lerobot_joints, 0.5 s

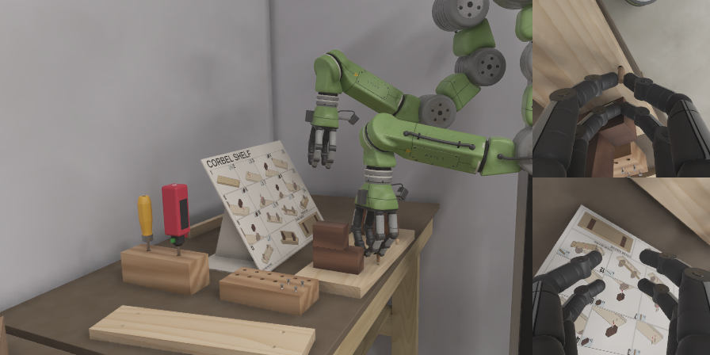R joints -10 -21 57 85 119 149 29, 458 -132 221, 14 2 -99, -17 99 0, 39, tips 18 -28 147, 18 27 147, -18 27 147, -18 -27 147. L joints -14 -21 12 111 133 122 96, 350 151 64, 8 6 -99, -58 82 0, 3, tips 18 9 147, 18 -10 147, -18 -6 146, -18 6 146. Torso joints 827. Base. Camera 481 1224 420, 9 -98 -17, -100 -9 -4
{"right_j1.pos": -10.0, "right_j2.pos": -21.2, "right_j3.pos": 57.2, "right_j4.pos": 85.3, "right_j5.pos": 118.6, "right_j6.pos": 149.1, "right_j7.pos": 29.0, "right_grip.pos": 31, "right_thumb_x.pos": 18.4, "right_thumb_y.pos": -27.5, "right_thumb_z.pos": 146.7, "right_index_x.pos": 18.4, "right_index_y.pos": 27.4, "right_index_z.pos": 146.5, "right_middle_x.pos": -18.4, "right_middle_y.pos": 26.9, "right_middle_z.pos": 146.6, "right_ring_x.pos": -18.4, "right_ring_y.pos": -27.4, "right_ring_z.pos": 146.8, "left_j1.pos": -14.0, "left_j2.pos": -20.7, "left_j3.pos": 12.0, "left_j4.pos": 111.0, "left_j5.pos": 133.2, "left_j6.pos": 122.1, "left_j7.pos": 96.1, "left_grip.pos": 2, "left_thumb_x.pos": 18.2, "left_thumb_y.pos": 8.5, "left_thumb_z.pos": 146.8, "left_index_x.pos": 18.4, "left_index_y.pos": -10.1, "left_index_z.pos": 146.9, "left_middle_x.pos": -18.4, "left_middle_y.pos": -5.7, "left_middle_z.pos": 145.8, "left_ring_x.pos": -18.4, "left_ring_y.pos": 5.5, "left_ring_z.pos": 145.8, "t1.pos": 826.9, "forward.pos": 0.0, "left.pos": 0.0, "turn_left.pos": 0.0}

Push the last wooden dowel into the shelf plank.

{"right_j1.pos": -10.0, "right_j2.pos": -21.2, "right_j3.pos": 57.3, "right_j4.pos": 85.3, "right_j5.pos": 118.6, "right_j6.pos": 149.1, "right_j7.pos": 29.0, "right_grip.pos": 31, "right_thumb_x.pos": 18.4, "right_thumb_y.pos": -27.1, "right_thumb_z.pos": 146.3, "right_index_x.pos": 18.4, "right_index_y.pos": 27.5, "right_index_z.pos": 147.0, "right_middle_x.pos": -18.4, "right_middle_y.pos": 27.2, "right_middle_z.pos": 146.9, "right_ring_x.pos": -18.4, "right_ring_y.pos": -27.7, "right_ring_z.pos": 147.0, "left_j1.pos": -13.7, "left_j2.pos": -20.1, "left_j3.pos": 11.6, "left_j4.pos": 110.2, "left_j5.pos": 133.9, "left_j6.pos": 121.1, "left_j7.pos": 96.5, "left_grip.pos": 0, "left_thumb_x.pos": 18.3, "left_thumb_y.pos": -1.3, "left_thumb_z.pos": 142.2, "left_index_x.pos": 18.4, "left_index_y.pos": 4.9, "left_index_z.pos": 140.7, "left_middle_x.pos": -18.4, "left_middle_y.pos": 5.2, "left_middle_z.pos": 140.4, "left_ring_x.pos": -18.4, "left_ring_y.pos": -5.4, "left_ring_z.pos": 140.5, "t1.pos": 826.9, "forward.pos": 0.0, "left.pos": -0.1, "turn_left.pos": 0.0}
